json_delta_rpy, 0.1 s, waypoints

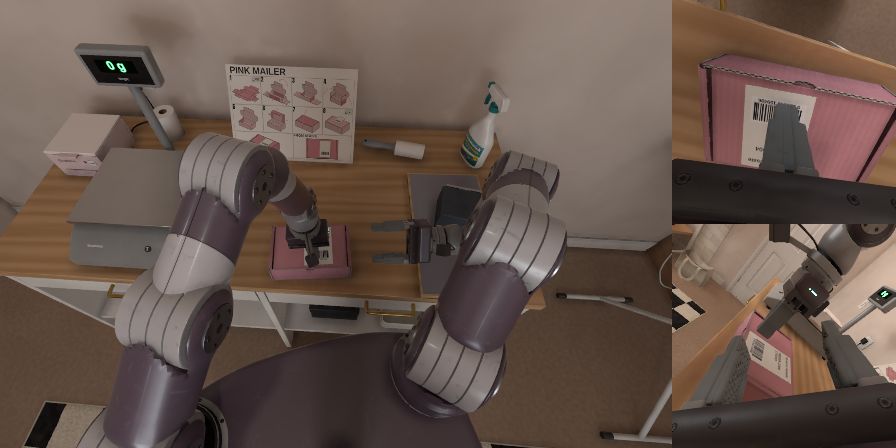R 378 -223 1004, 25 97 -6, 58 -10 81, 70. L 432 -79 929, -1 -9 -100, 24 97 -9, 0. Base. Camera 39 -27 1674, 52 -15 -84, -27 -96 0

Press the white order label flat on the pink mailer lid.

{"right": {"position": {"x": -0.7, "y": 0.7, "z": 0.6}, "rotation": {"roll": -0.2, "pitch": -0.1, "yaw": -0.1}}, "left": {"position": {"x": -1.1, "y": 1.4, "z": 2.9}, "rotation": {"roll": 0.1, "pitch": 0.3, "yaw": -0.1}}, "base": {"forward": -0.1, "left": 0.0, "turn_left": 0.0}}
